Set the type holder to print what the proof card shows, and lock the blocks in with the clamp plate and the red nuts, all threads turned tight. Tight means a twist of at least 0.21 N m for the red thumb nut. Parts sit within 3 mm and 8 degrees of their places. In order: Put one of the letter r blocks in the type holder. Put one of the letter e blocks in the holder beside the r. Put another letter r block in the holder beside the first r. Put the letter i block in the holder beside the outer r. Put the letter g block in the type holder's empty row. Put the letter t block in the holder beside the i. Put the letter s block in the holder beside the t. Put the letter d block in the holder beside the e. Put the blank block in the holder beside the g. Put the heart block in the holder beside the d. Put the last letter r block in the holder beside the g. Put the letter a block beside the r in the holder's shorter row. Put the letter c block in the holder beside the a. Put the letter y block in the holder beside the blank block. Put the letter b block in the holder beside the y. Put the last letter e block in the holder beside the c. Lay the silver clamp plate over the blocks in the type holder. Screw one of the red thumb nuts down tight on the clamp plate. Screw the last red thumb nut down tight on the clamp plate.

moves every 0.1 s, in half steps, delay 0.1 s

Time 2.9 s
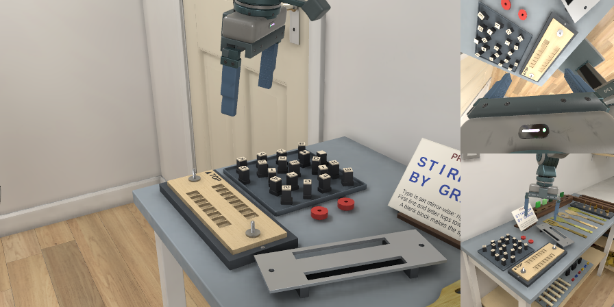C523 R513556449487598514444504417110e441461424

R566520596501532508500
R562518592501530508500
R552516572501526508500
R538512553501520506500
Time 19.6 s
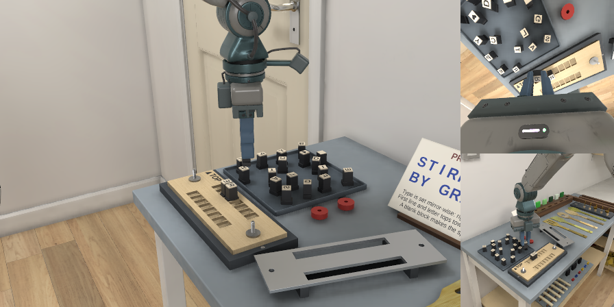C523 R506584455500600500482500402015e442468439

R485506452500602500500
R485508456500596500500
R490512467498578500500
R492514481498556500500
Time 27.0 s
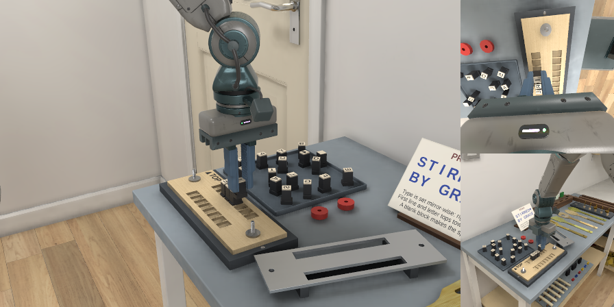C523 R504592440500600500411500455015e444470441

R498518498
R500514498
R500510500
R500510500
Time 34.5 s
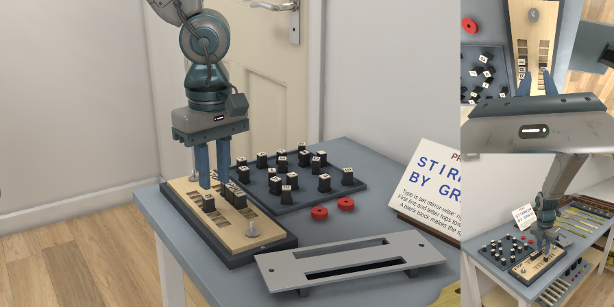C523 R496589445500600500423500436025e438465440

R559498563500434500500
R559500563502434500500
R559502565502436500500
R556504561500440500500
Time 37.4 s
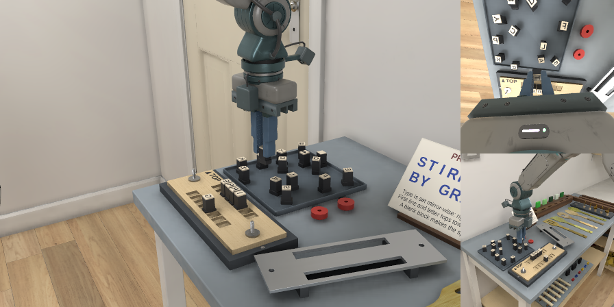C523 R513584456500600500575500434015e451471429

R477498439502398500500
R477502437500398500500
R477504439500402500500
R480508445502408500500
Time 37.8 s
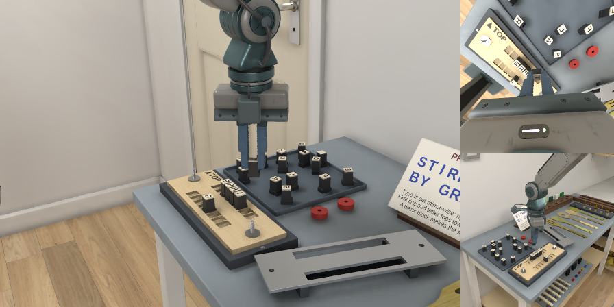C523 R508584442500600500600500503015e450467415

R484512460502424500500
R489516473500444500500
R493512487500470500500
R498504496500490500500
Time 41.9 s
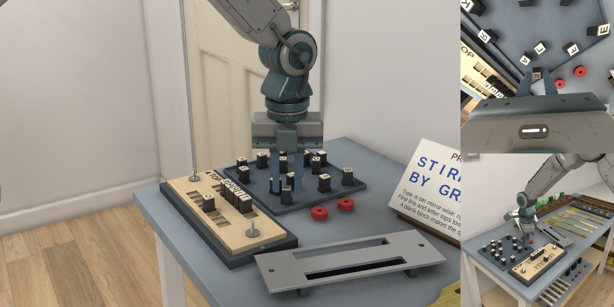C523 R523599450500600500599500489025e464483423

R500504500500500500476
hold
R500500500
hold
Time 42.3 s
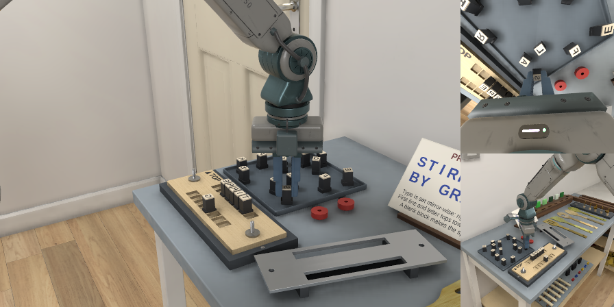C523 R523600450500600500599500489015e464483423

R500482500
R500448500
R489426487500486500500
R470428464500462500500
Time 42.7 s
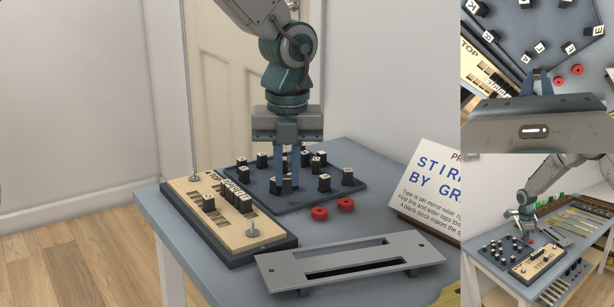C523 R522590449500600500600500493015e460477421

R452450442500446500500
R440478429502440500500
R443502433502446500500
R457516451500458500500
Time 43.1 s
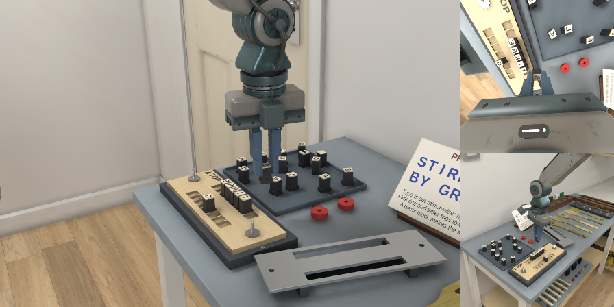C523 R511585436501600501594499533015e452467409

R475518473500472502500
R489510489
hold
R500500500
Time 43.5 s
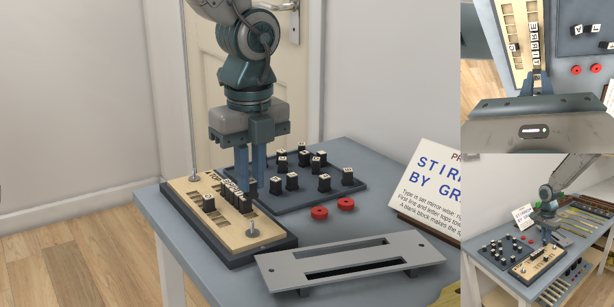C523 R507587432500600500589500545015e452467406

hold
R500510500
R500526500
R500534500
R500532500
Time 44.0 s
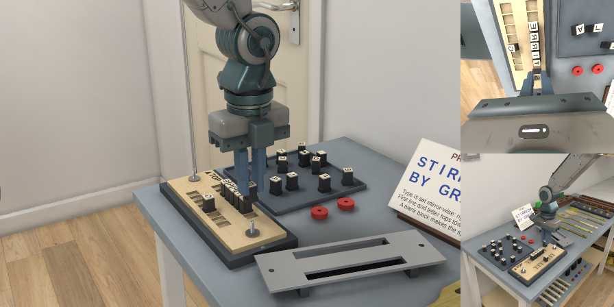C523 R508591432500600500589500545015e454469407

R498524502
R498516504
R498512502
R500510500
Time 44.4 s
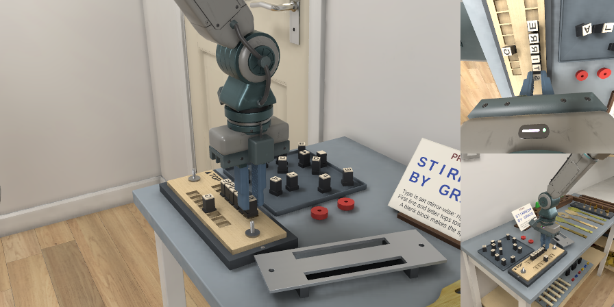C523 R507595432500600500589500545015e456471408

R500508500
hold
hold
R500502500500500500510
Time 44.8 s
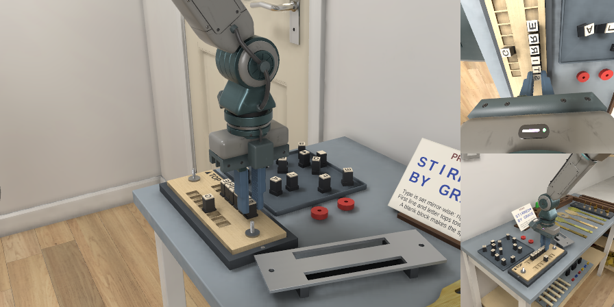C523 R507596432500600500589500545015e457471408

hold
hold
hold
R504486502500504500500
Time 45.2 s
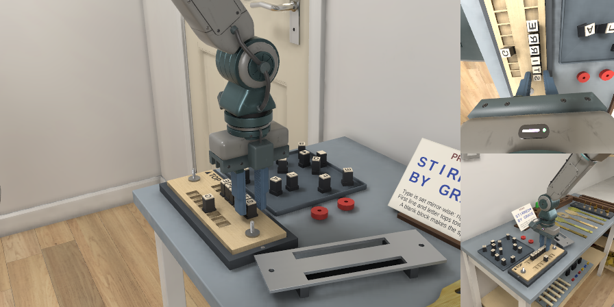C523 R507597432500600500589500545025e457471408

R507462507498510500500
R517454526498524500500
R532468552500546500500
R548486572500560500500
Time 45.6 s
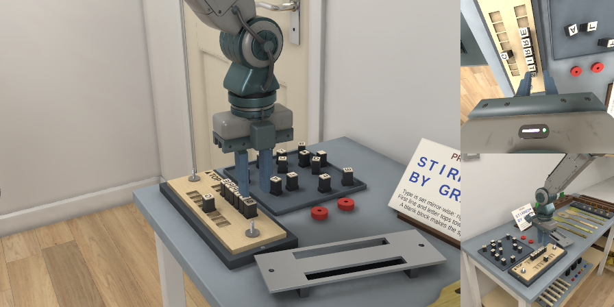C523 R511589438500600500596500527025e455470412

R554496577498566500500
R554498579498568500500
R553500580500568500500
R553502580500566500500
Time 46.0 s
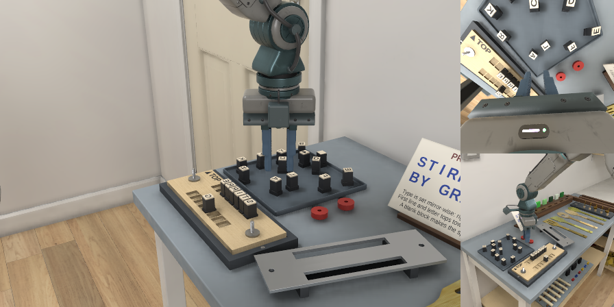C523 R523588455500600500597500477025e459478426

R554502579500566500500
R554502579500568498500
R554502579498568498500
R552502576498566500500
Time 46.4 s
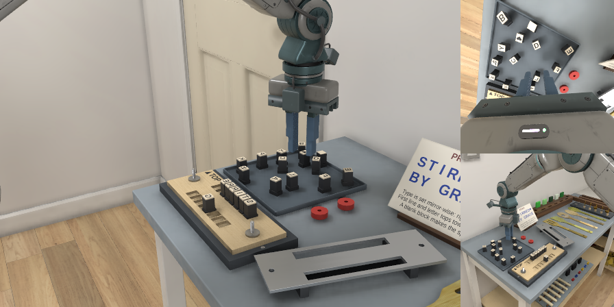C523 R535588472500600500574500433025e464491439

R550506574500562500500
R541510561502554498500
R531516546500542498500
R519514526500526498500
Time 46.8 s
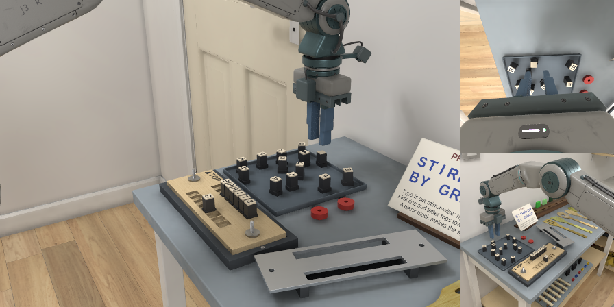C523 R543590485500600500542500409025e468509448

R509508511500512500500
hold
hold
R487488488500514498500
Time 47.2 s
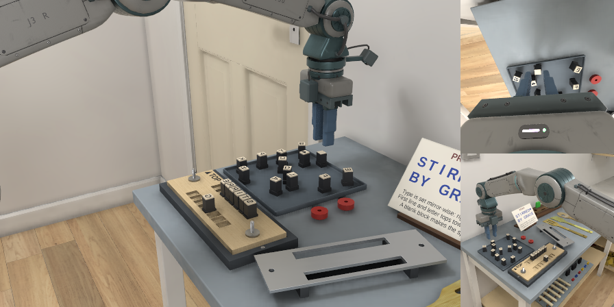C523 R544591487500600500537500407025e469512449

R473478475500532498500
R455478457500546500500
R446490446500556500500
R442498443500558500500
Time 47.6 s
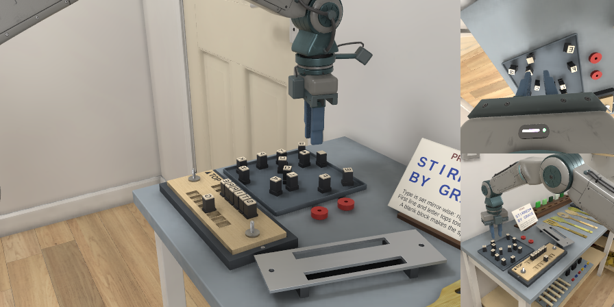C523 R536588479500600500506500400025e462495447

R443504449500554500500
R458514461500544502500
R473520475500532502500
R487514487498516500500
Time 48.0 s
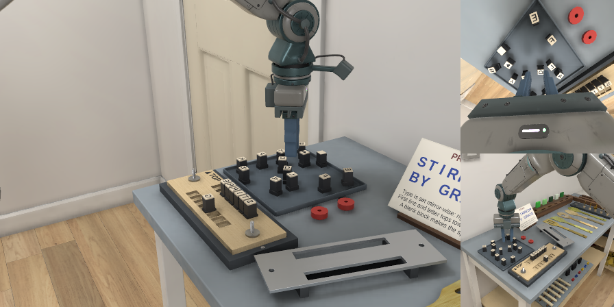C523 R527591470500600501473501404025e456486446

hold
R500500500500500500500
hold
hold
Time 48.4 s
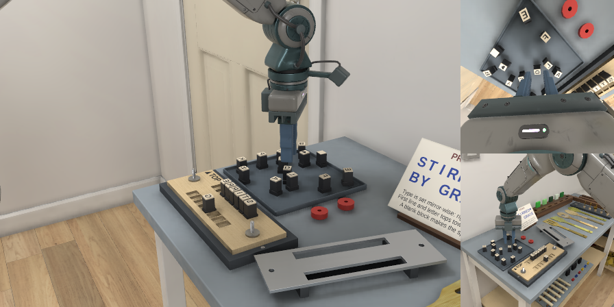C523 R526591470500600500471500404025e456486446

R492506503
R485514504
R487520505
R496522502
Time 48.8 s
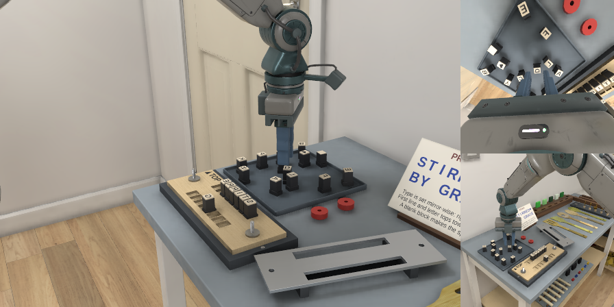C523 R524594471500600500471500404025e456486447

R500526500
R500528498
R500520498
R500510500
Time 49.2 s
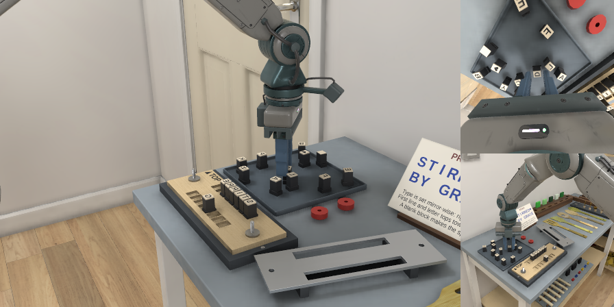C523 R524599470500600500471500404025e457489448

hold
hold
R500500500500500500476
hold
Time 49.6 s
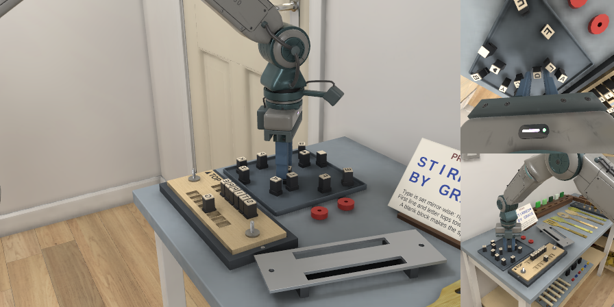C523 R524600471500600500471500404015e458489448

hold
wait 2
R500496500
R498494500
R491496505
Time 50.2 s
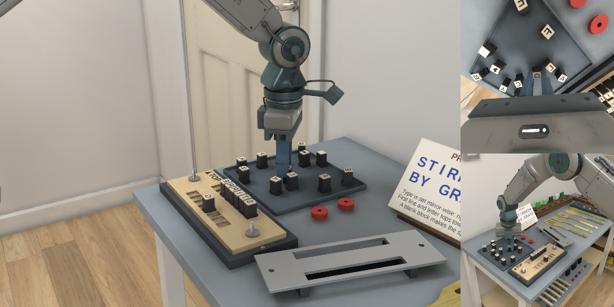C523 R524599471500600500471500404015e457489448

R487498509
R491502509
R496504504
R500504500
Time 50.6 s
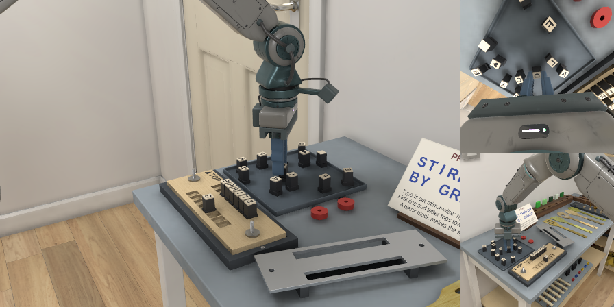C523 R522599472500600500471500404015e456488449

R500502500
hold
hold
R500500500500500500510
hold
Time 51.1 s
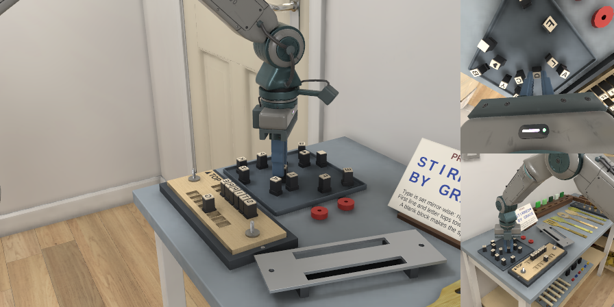C523 R522600472500600500471500404017e456488449

hold
hold
R500500498
R508500497
R515498496
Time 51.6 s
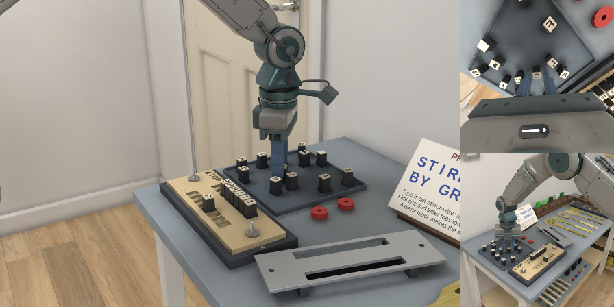C523 R523600472500600500471500404025e457489448

R513500495
hold
R500500500
hold
hold
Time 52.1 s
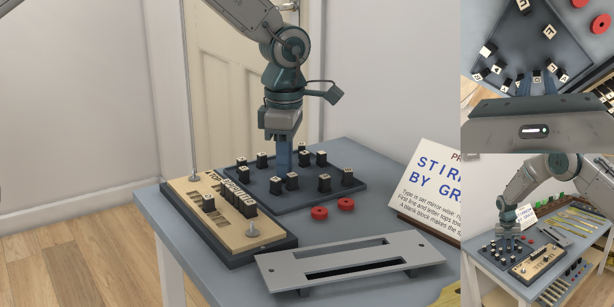C523 R524600471500600500471500404025e458489448

hold
R500500500500500500476
hold
hold
hold
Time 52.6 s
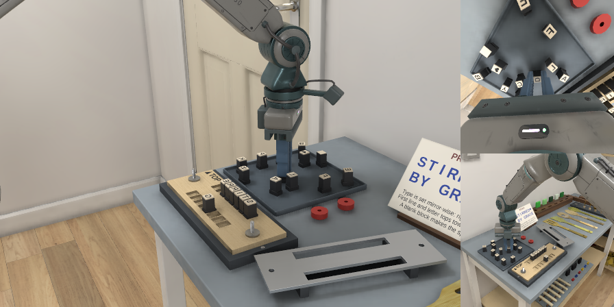C523 R524600471500600500471500404015e458489448

R500482500
R500454500
R494436497500480500500
R487440492500446500500
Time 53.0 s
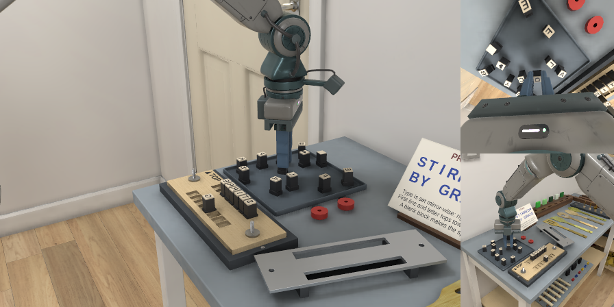C523 R524592471500600500476500403015e455485446

R476456485500420502500
R464472480500406502500
R456484477500400500500
R453490475502400500500
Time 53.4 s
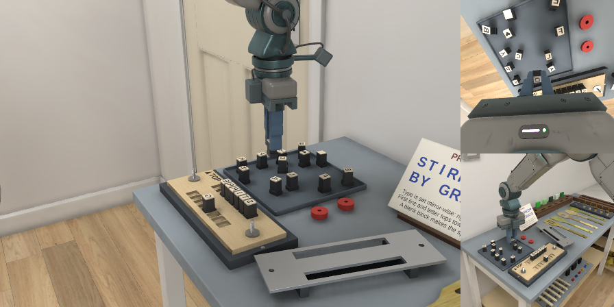C523 R517585467500600500541500409015e452476438

R453494475502400502500
R453498475500400500500
R453500475500400500500
R450500476500400500500
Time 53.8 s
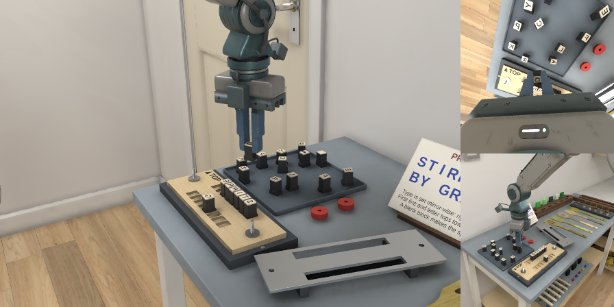C523 R506584462500600500592500461015e449469428

R455502475502402500500e488480464
R456506477502406500500
R464510482500420500500
R475514487500438500500
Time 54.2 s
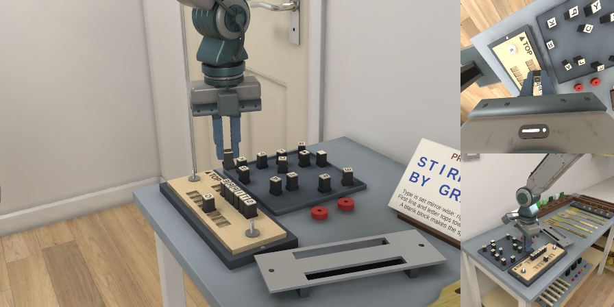C523 R497586457501600500594499533015e447465421

R487512492500460502500
R494506497500482502500
hold
R500500500
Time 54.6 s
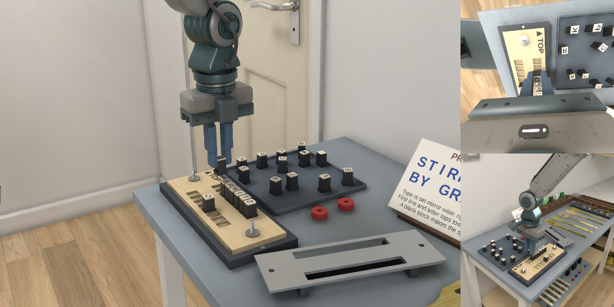C523 R495587456500600500589500545015e448466419

hold
R500510500
R500524500
R502532498
R502530498
